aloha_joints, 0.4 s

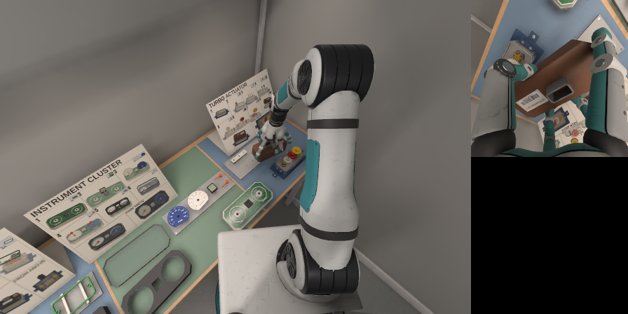R joints 4 39 104 0 38 -28, 589 -39 999, 0 0 -100, 92 40 0, 75, tips 0 -45 146, 96 -31 142, 26 38 146, -26 38 146, -89 -29 145. Torso joints 829. Camera 14 180 1763, 56 -5 -83, -9 -100 0
[0.076, 0.674, 1.809, 0.004, 0.660, -0.489, 0.48, 0.000, -0.045, 0.146, 0.096, -0.031, 0.142, 0.026, 0.038, 0.146, -0.026, 0.038, 0.146, -0.089, -0.029, 0.145, 0.829]

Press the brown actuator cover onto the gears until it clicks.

[0.242, 0.716, 1.740, 0.011, 0.683, -0.910, 0.38, 0.000, -0.010, 0.130, 0.092, -0.030, 0.144, 0.014, 0.007, 0.134, -0.013, 0.008, 0.135, -0.089, -0.029, 0.145, 0.829]
